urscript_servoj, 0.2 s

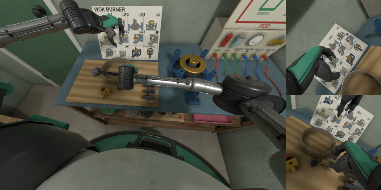R joints 68 4 -90 104 20 -84 93, 386 192 102, 8 21 -97, 98 16 11, 11, tips 15 34 124, 24 60 126, 6 60 125, -10 40 66, -21 39 60. L joints 84 79 -82 123 44 -46 45, 536 264 222, 34 4 -94, -91 25 -32, 50, tips 15 -15 124, 24 -79 125, 6 -79 125, -10 -40 66, -21 -39 59. Torso joints 278. Base. Head 14 57. Camera 104 18 513, 45 13 -88, 24 -97 -2
servoj([1.1888, 0.0645, -1.5724, 1.8130, 0.3444, -1.4649, 1.6318]) # right
rq_move(226) # right
set_thumb([0.015, 0.034, 0.124]) # right
set_index([0.024, 0.060, 0.126]) # right
set_middle([0.006, 0.060, 0.125]) # right
set_ring([-0.010, 0.040, 0.066]) # right
set_little([-0.021, 0.039, 0.060]) # right
servoj([1.4596, 1.3737, -1.4329, 2.1423, 0.7682, -0.8082, 0.7909]) # left
rq_move(123) # left
set_thumb([0.015, -0.015, 0.124]) # left
set_index([0.024, -0.079, 0.125]) # left
set_middle([0.006, -0.079, 0.125]) # left
set_ring([-0.010, -0.040, 0.066]) # left
set_little([-0.021, -0.039, 0.059]) # left
set_torso([0.278])
set_base([0.000, 0.000, 0.0000])
set_head([0.2484, 0.9985])

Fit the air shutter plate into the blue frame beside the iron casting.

servoj([1.1822, 0.0412, -1.5721, 1.7940, 0.3377, -1.4779, 1.6440]) # right
rq_move(225) # right
servoj([1.4601, 1.3704, -1.4330, 2.1419, 0.7684, -0.8122, 0.7891]) # left
rq_move(122) # left
set_thumb([0.015, -0.014, 0.124]) # left
set_little([-0.021, -0.040, 0.059]) # left
